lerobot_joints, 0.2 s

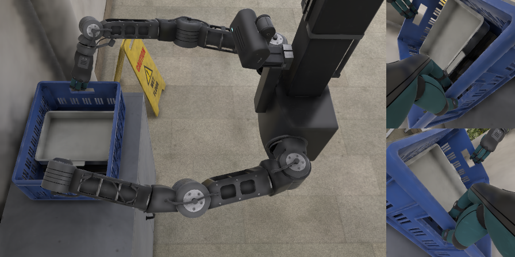R joints 91 15 -62 38 -84 76 103, 749 -114 1052, 39 0 -92, 0 100 0, 4, tips 16 35 123, 21 54 125, 4 54 125, -13 54 122. L joints 92 23 -58 34 84 -85 -86, 752 276 1052, 38 22 -90, -7 98 21, 5, tips 15 -40 124, 21 -60 125, 4 -60 124, -13 -60 121. Torso joints 248. Base. Camera 365 687 2097, -2 -51 -86, -100 0 3
{"right_j1.pos": 91.2, "right_j2.pos": 15.0, "right_j3.pos": -62.4, "right_j4.pos": 38.0, "right_j5.pos": -83.6, "right_j6.pos": 75.6, "right_j7.pos": 102.7, "right_grip.pos": 5, "right_thumb_x.pos": 15.8, "right_thumb_y.pos": 34.5, "right_thumb_z.pos": 123.0, "right_index_x.pos": 21.3, "right_index_y.pos": 53.7, "right_index_z.pos": 125.0, "right_middle_x.pos": 3.5, "right_middle_y.pos": 54.3, "right_middle_z.pos": 125.0, "right_ring_x.pos": -13.1, "right_ring_y.pos": 54.4, "right_ring_z.pos": 121.8, "left_j1.pos": 92.3, "left_j2.pos": 22.8, "left_j3.pos": -57.6, "left_j4.pos": 34.4, "left_j5.pos": 84.0, "left_j6.pos": -84.9, "left_j7.pos": -85.7, "left_grip.pos": 5, "left_thumb_x.pos": 15.2, "left_thumb_y.pos": -40.4, "left_thumb_z.pos": 123.7, "left_index_x.pos": 20.8, "left_index_y.pos": -60.4, "left_index_z.pos": 125.3, "left_middle_x.pos": 3.8, "left_middle_y.pos": -60.4, "left_middle_z.pos": 124.0, "left_ring_x.pos": -12.8, "left_ring_y.pos": -59.6, "left_ring_z.pos": 121.2, "t1.pos": 247.8, "forward.pos": 0.0, "left.pos": 0.0, "turn_left.pos": 0.0}

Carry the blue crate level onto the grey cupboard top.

{"right_j1.pos": 90.9, "right_j2.pos": 15.6, "right_j3.pos": -62.4, "right_j4.pos": 39.1, "right_j5.pos": -83.8, "right_j6.pos": 74.9, "right_j7.pos": 103.2, "right_grip.pos": 0, "right_thumb_x.pos": 15.8, "right_thumb_y.pos": 42.6, "right_thumb_z.pos": 121.0, "right_index_x.pos": 20.3, "right_index_y.pos": 48.7, "right_index_z.pos": 123.0, "right_middle_x.pos": 3.5, "right_middle_y.pos": 51.2, "right_middle_z.pos": 124.0, "right_ring_x.pos": -13.1, "right_ring_y.pos": 52.4, "right_ring_z.pos": 120.8, "left_j1.pos": 92.4, "left_j2.pos": 22.7, "left_j3.pos": -57.5, "left_j4.pos": 33.9, "left_j5.pos": 83.8, "left_j6.pos": -84.6, "left_j7.pos": -86.0, "left_grip.pos": 0, "left_thumb_x.pos": 15.2, "left_thumb_y.pos": -48.4, "left_thumb_z.pos": 120.7, "left_index_x.pos": 20.8, "left_index_y.pos": -54.4, "left_index_z.pos": 123.3, "left_middle_x.pos": 4.8, "left_middle_y.pos": -57.5, "left_middle_z.pos": 123.0, "left_ring_x.pos": -12.8, "left_ring_y.pos": -58.6, "left_ring_z.pos": 121.2, "t1.pos": 248.1, "forward.pos": 0.0, "left.pos": -0.1, "turn_left.pos": 0.0}
